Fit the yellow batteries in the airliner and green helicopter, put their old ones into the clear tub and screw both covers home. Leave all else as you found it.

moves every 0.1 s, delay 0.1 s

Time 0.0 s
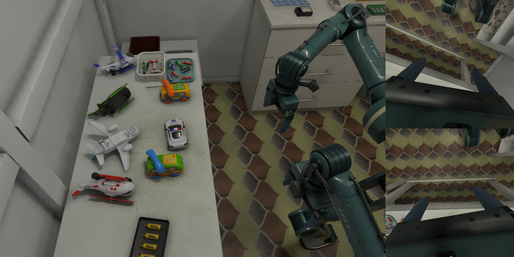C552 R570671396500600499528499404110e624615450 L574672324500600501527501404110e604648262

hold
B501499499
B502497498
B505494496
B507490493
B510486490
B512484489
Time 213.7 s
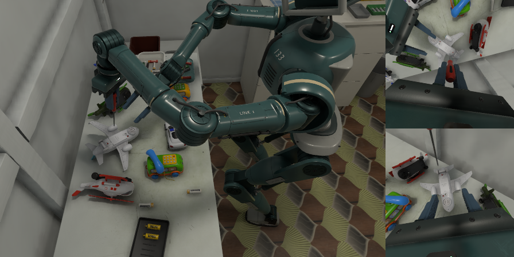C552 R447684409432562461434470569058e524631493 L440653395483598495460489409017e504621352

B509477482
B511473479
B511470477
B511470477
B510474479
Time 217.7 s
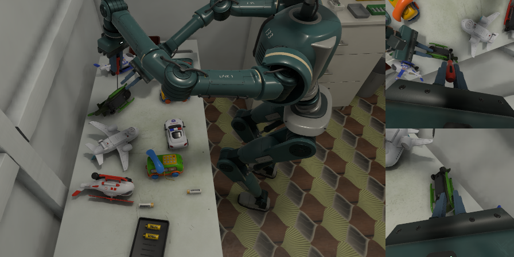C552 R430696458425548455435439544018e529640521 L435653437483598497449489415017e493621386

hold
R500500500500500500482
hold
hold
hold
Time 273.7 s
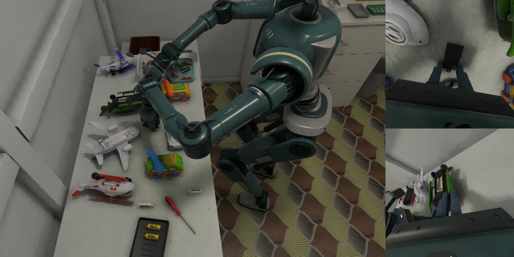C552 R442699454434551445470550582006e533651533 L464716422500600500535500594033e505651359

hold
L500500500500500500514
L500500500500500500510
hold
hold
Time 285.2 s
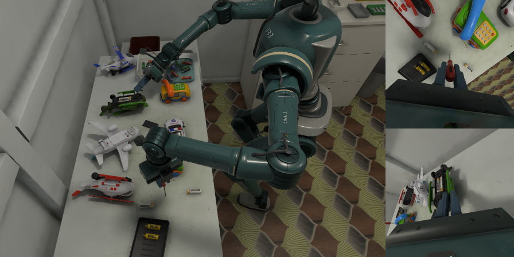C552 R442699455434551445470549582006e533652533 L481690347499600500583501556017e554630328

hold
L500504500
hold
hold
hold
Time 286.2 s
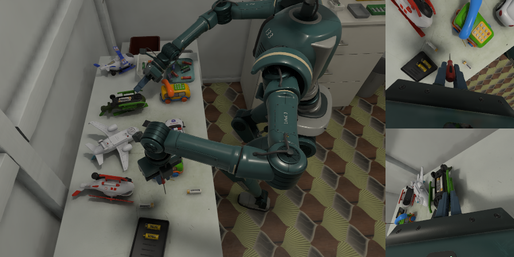C552 R442699454434551445470549582006e533652533 L481679347500600500583500556017e553630328

L489458521500501500500
L482472534500502500500
L476485545499504501500
L472494552499505501500
L472498554500506501500
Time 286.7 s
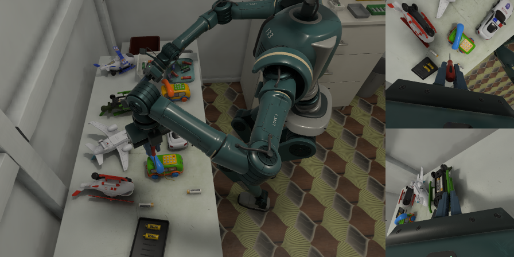C552 R442699454434551445470549582006e533652533 L473663361499600500584501553017e538634332

L472500554499506502500e455508528
L472501554499506502500e457505532
Re500501500 L472501554500506501500e461499534
Re500502500 L472501554500506501500e465489535
L472500553499506502500e470484537
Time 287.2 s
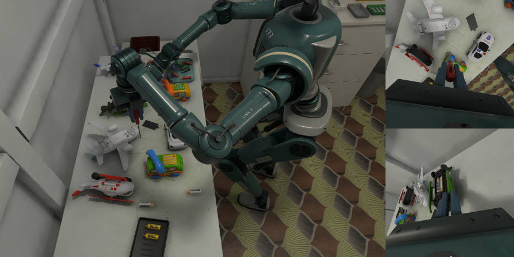C552 R442699454434551445470549582006e533652533 L455663394497600498590503542017e509636353

L472500553499506502500e470486542
L471500553499506502500e474485544
L471500553499506502500e476488549
L472501552499506502500e479492553
L473505551499506502500e484495554
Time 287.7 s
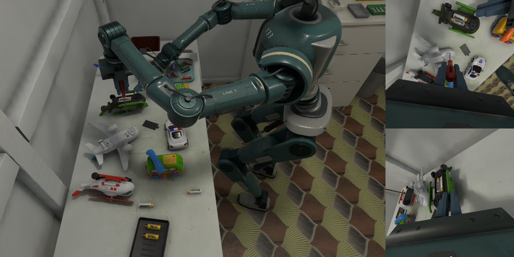C552 R442699454434551445470549582006e533652533 L439663423495600496595506532017e494629379

L477511544500504502500e488498548
L482515534500503502500
L489516519
L494513508
L497507502
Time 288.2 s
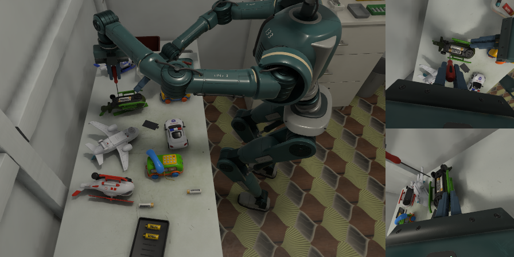C552 R442699455434551445470549582006e533652533 L430668441492600495596509526017e490629396

L500502501
hold
hold
L499503499
L499506499500500499500
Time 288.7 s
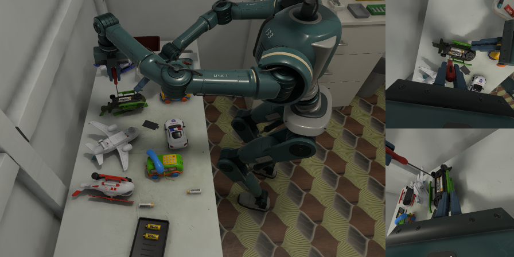C552 R442699454434551445470549582006e533652533 L429670442492600496596509526017e490630397

L498506499
L497504499
L496503499
L496502499
L496501499
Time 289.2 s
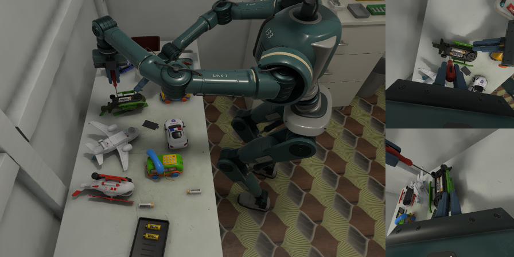C552 R442699454434551445470549582006e533652533 L428672442494600496596507526017e490631399

L497501499500500500500
L497502499500500500500
L497504499500500499500
L497505498501499498500
L497505498501499498500
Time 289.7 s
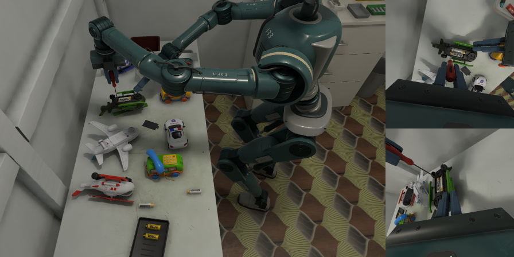C552 R442699454434551445470549582006e533652533 L427673441497600497596504526017e490631401

L498505499500500498500
L499504500500500497500
L500502500501500494500
L502500501502500493500
L504497501501500495500
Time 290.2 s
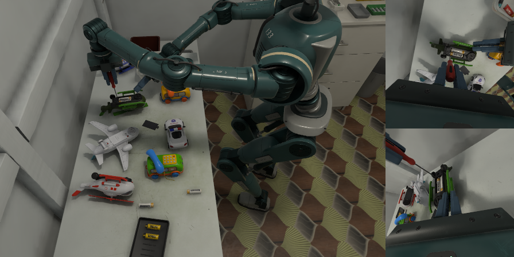C552 R442699454434551445470549582006e533652533 L426673441504600499596496527017e490630408

L504494501501500497500
L504492502
L504491502
L504492502
L503493501500501499500
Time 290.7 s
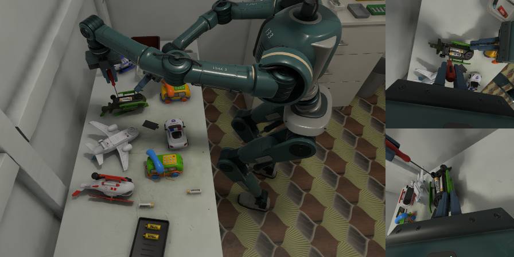C552 R443699454434551445470550581006e533652534 L427670441506600500596495527017e490628408

L501495501499501502500
L499497500499500505500
L500495500499500506500
L501493500499500506500
L501495500
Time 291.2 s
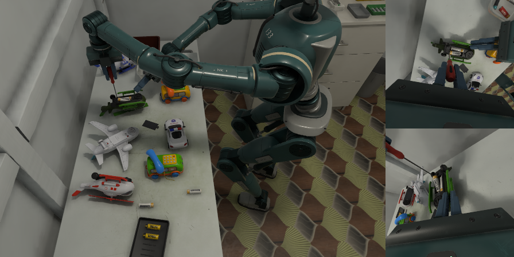C552 R442699454434551445470549582006e533652533 L427667441498600498596503526017e490627402

L500498500
hold
hold
L505500503
L509501506500500499500
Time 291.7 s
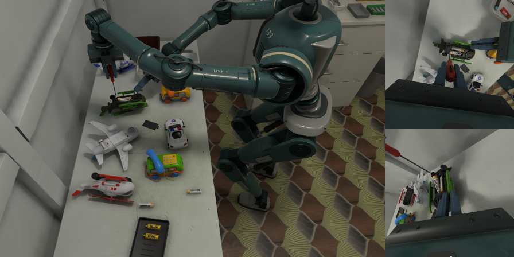C552 R442699454434551445470549582006e533652533 L427666442496600497596504526017e490627401

L515501510500500497500
L520502513501500496500
L518506512501500497500
L513509508500500497500
L507508505
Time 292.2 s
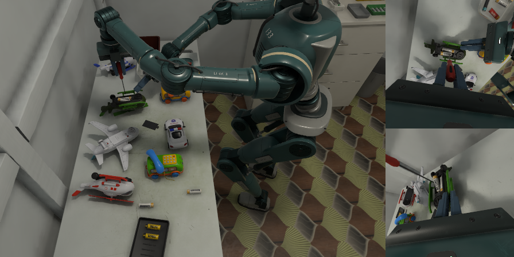C552 R442699454434551445470549582006e533652533 L435667447500600498596500526017e490629399

L503506502
L501504500
hold
hold
hold
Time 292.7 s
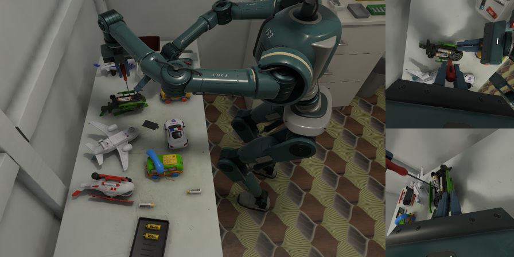C552 R442699454434551445470549582006e533652533 L437670448502600498596499526017e490631399

L500502500
L501505501501500500500
L503506501
L504504501
L504502501
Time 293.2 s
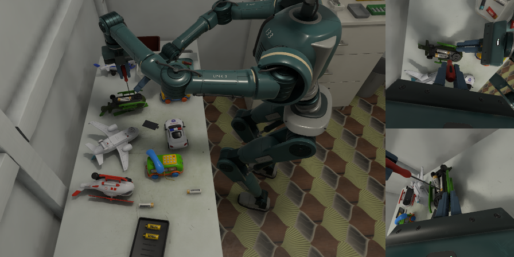C552 R442699454434551445470549582006e533652533 L438672448502600499596498526017e490632397

L504501501
L503501501
L503502501
L503503501500500500500
L504505501500500501500
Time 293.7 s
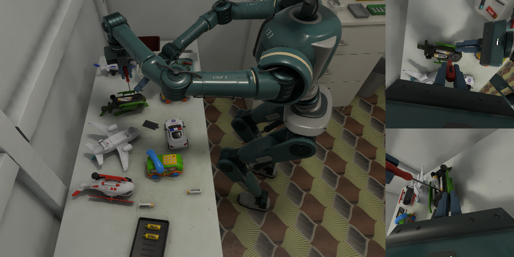C552 R442699454434551445470549582006e533652533 L439673449500600498596500527017e490632396

L504505501500500501500
L503505500500500501500
L502505500499500501500
L500503500499500502500
L499502499498500505500
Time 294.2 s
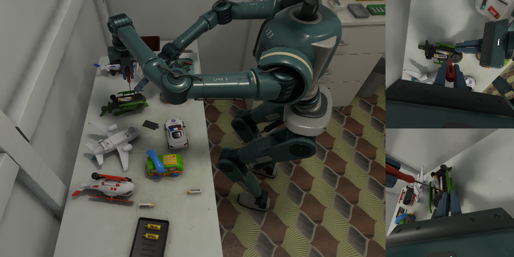C552 R442699454434551445470549582006e533652533 L440674449494600497596506526017e490633394

L498500499498500506500
L497497499499500505500
L496493499499500503500
L497491499
L497490499
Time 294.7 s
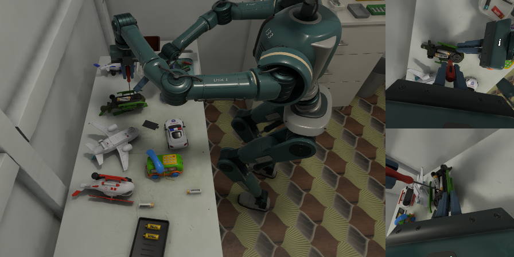C552 R442699454434551445470549582006e533652533 L440672449489599495596512526017e490632393

L497490499
L498492499500500500500
L500495500501500497500
L501496500502500495500
L500495500502500494500
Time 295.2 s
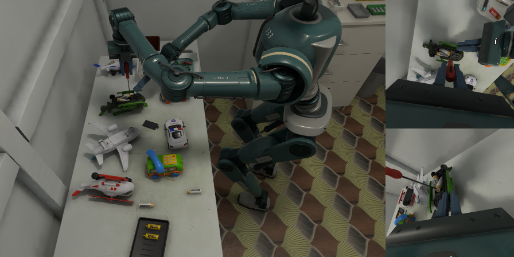C552 R442699454434551445470549582006e533652533 L440668449492600496596508526017e490630394

L499493500501500494500
hold
hold
hold
hold
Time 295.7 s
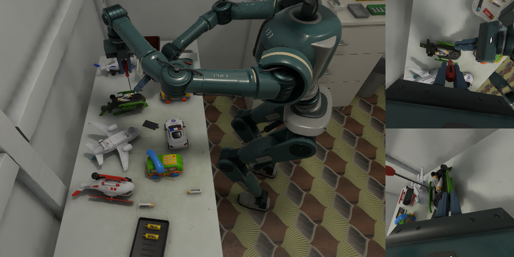C552 R442699454434551445470549582006e533652533 L439666449499600498597502526017e490629397

L502495495500499500507
L505490488
L511488475e505493471
L517489462501499500500e509491456
L521493452501497499507
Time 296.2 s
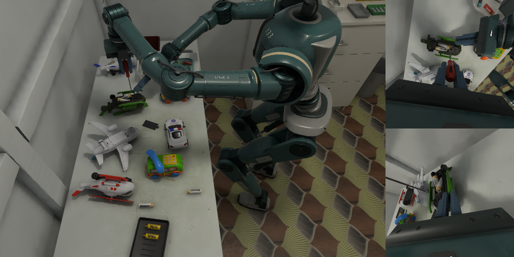C552 R442699454434551445470550582006e533652533 L442663443498600498596502527017e491628390

L524498446500496499500
L525500444500496499500
L525500443500497499500
L525500443500497499500
L525501443500496499500
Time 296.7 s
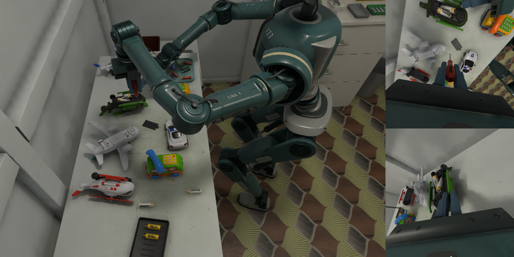C552 R442699454434551445470549582006e533652533 L455661414498600499595502532017e503629361

L525500443500496499500
L526500443500496499500
L525500444500496499500
L525500443500496499500
L525500444500496499500
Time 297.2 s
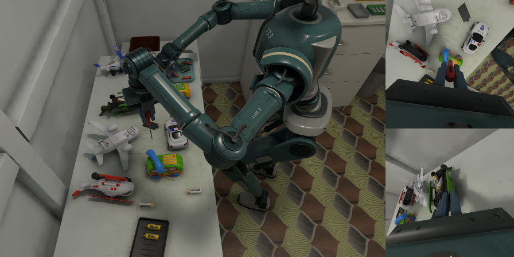C552 R442699454434551445470549582006e533652533 L471661380499600499592501540017e530634336

L525500444500497499500
L524500444500497500500
L524500444500496500500
L525500443500496500500
Re500499500 L524500444500496500500e539494493
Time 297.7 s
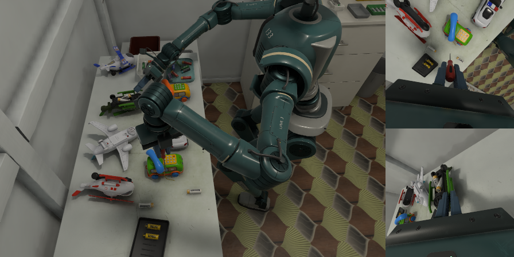C552 R442699454434551445470549582006e533652533 L485661348500600500589500546017e554637328

L524502445499496499500e539482496
L523505447499497499500e537474499
L520515455500498500500e532477501
L515528464500498501500e525485502
L510542475e516496501
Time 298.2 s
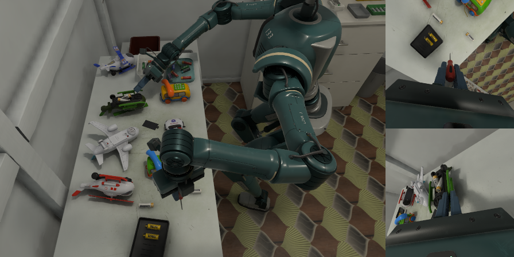C552 R442699454434551445470549582006e533652533 L498666321500600501586499551017e572626327

L507549484e509504500
L504544492499500500500e505504500
L502534496e502502500
L500521500e500502500
L498511504
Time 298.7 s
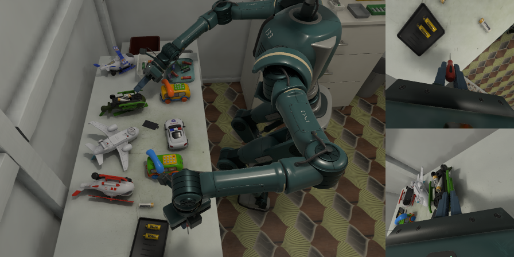C552 R442699454434551445470549582006e533652533 L500689314500600500585500552017e574628327

L495505509
L492505513
L489507517500500500507
L488509520
L487511521
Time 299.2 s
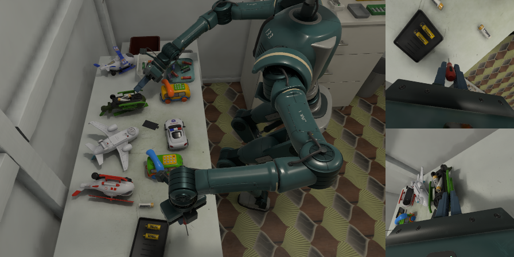C552 R442699455434551445470549582006e533652533 L496692321500600500585500552017e570628327

L487512522
L487514522501500500500
L488516521
L489518519
L490520517
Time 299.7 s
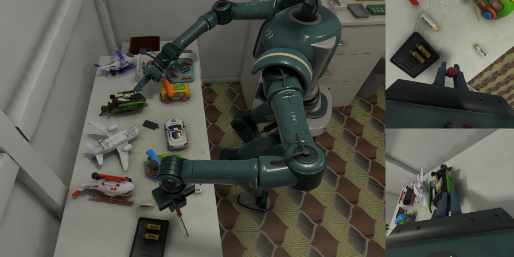C552 R442699454434551445470549582006e533652533 L490699332501600500585500552017e562630327

L491522515
L492522513
L494522511
L495519508
L497514505
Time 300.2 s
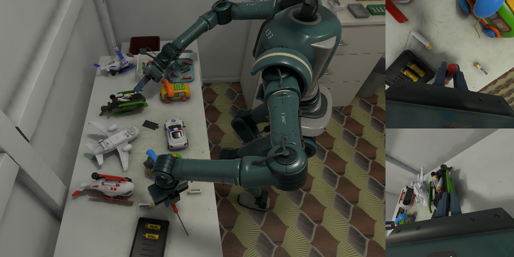C552 R442699454434551445470549582006e533652533 L485712340501600500585499552017e554632328

L498509503
hold
hold
hold
hold
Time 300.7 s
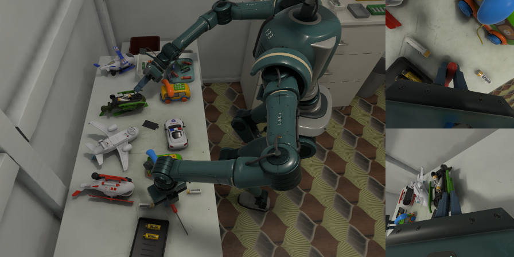C552 R442699454434551445470549582006e533652533 L484715341500600500585500552017e553632328

L500500500500500500515
L500500500500500500507
hold
hold
hold
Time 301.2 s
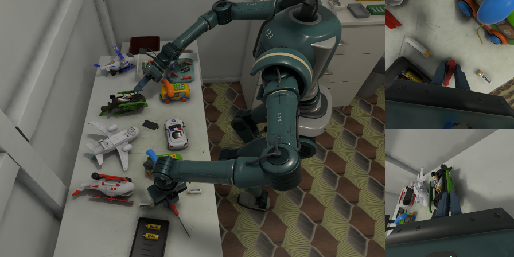C552 R442699454434551445470549582006e533652533 L484715341500600500585500552024e553632328

hold
L500492500
L500482500
L500469500e509501498
L500458502500501500500
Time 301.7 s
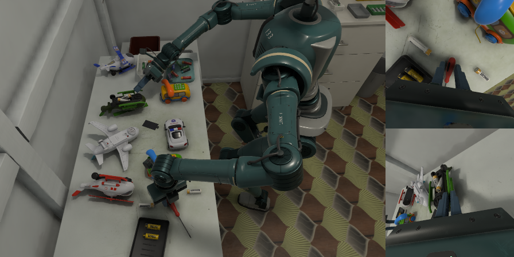C552 R442699454434551445470549582006e533652533 L484709341500600500585500552024e556632327

L497453508500500500500
L494456516500498500500
L488467530500493500500
L482480542500488500500
L478490550500484500500
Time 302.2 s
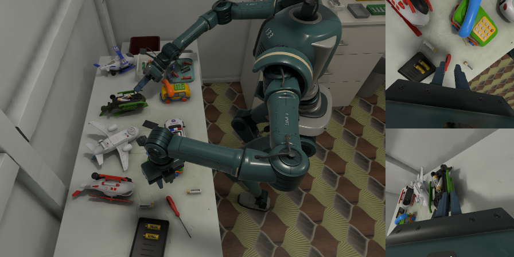C552 R442699454434551445470549582006e533652533 L480687351499600500581500558024e551633328

L478497553500481500500
L478500554500480500500
L477501555500479501500
L477501555500478501500
L477500554500478501500e455506529
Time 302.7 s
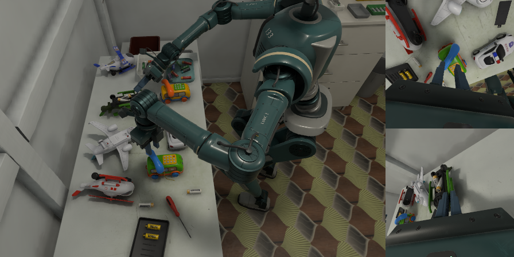C552 R442699454434551445470549582006e533652533 L469686377499600499558501582024e531637335

L477500555500479501500
L477499555500479501500
L478500554500479501500
L477500554501479501500
L477500554501479501500
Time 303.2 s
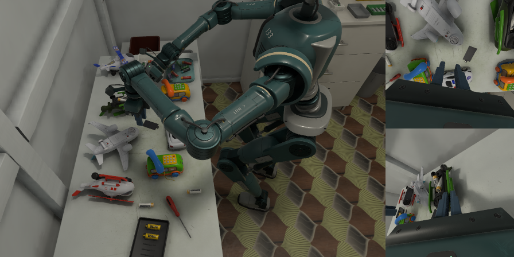C552 R442699454434551445470549582006e533652533 L454686410498600498516503599024e504641359

L477501555500479501500
L478502554500480502500
L479504551500482502500
L481510543500487501500
L485514533500492501500
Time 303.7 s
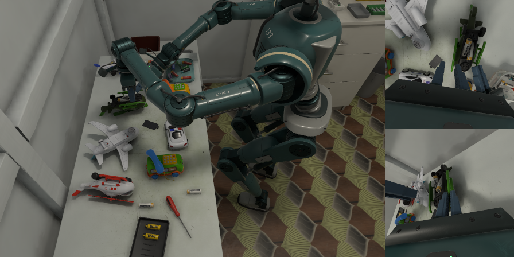C552 R442699454434551445470549582006e533652533 L442687440498600497479503598024e491642388

L491514520501496501500
L496512509
L498507502
hold
hold
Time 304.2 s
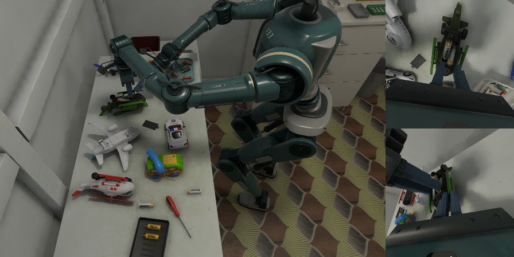C552 R442699454434551445470549582006e533652533 L438693448497600497474502597024e491644394

L500502499
L500504500
L500506500499499500500
L499508500
L499508499
